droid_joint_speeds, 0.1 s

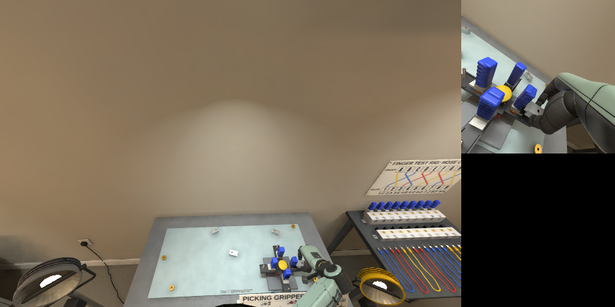R joints 53 10 80 34 -71 -62, 479 -327 134, 3 2 -100, 100 6 3, 9, tips 20 38 148, 21 77 149, 8 54 76, -13 51 67. Torso joints 835. Base. Camera 117 5 1070, 80 5 -60, 7 -100 0

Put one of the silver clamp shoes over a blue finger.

[0.00, 0.01, -0.08, 0.02, 0.06, -0.04, 1.00, 0.000, 0.000, 0.000, 0.000, 0.000, 0.000, 0.000, 0.000, 0.000, 0.000, 0.000, 0.000, 0.000, 0.000, 0.000, 0.00]
